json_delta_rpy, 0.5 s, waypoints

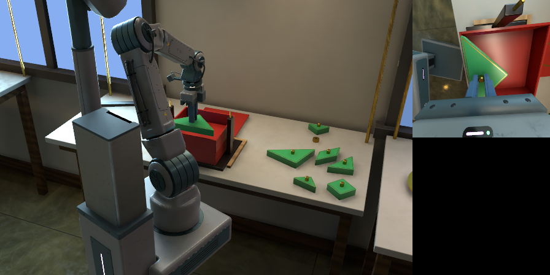R 416 247 174, 0 -1 -100, 95 31 -1, 13. Base. Camera -670 -735 939, 66 56 -50, 65 -76 0

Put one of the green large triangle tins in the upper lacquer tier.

{"arm": {"position": {"x": -1.9, "y": -1.7, "z": -9.0}, "rotation": {"roll": 0.1, "pitch": 0.0, "yaw": 0.1}, "grip": 0.00}, "base": {"forward": -0.1, "left": 0.0, "turn_left": 0.0}}
